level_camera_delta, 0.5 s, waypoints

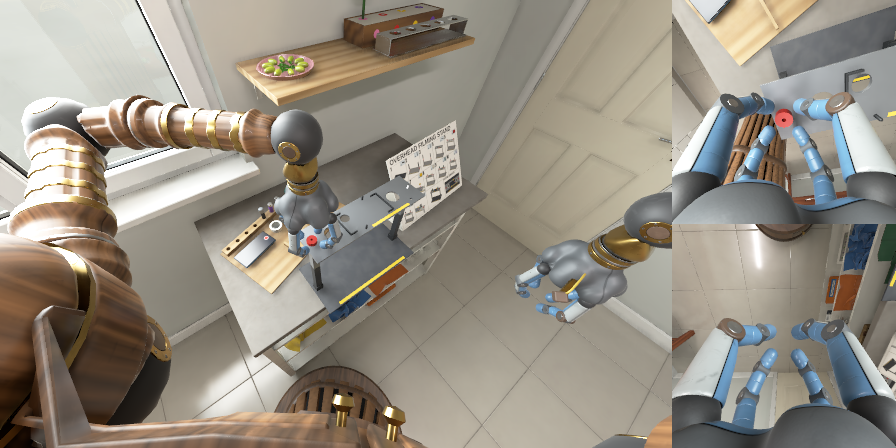R 480 560 222, 0 100 0, 19 0 98, 38, tips 0 -29 179, 28 0 179, 0 29 178, -28 0 179. L -62 506 346, 0 100 0, 42 0 91, 45, tips 0 32 179, 32 0 179, 0 -32 179, -33 0 179. Base. Camera 809, 0 79 61, 100 0 0

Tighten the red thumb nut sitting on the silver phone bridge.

R500500500500500500501t500500500i501500500m500499499r501500500 L500500500500389500500t500499499i500500500m500500499r500500500 B500500500
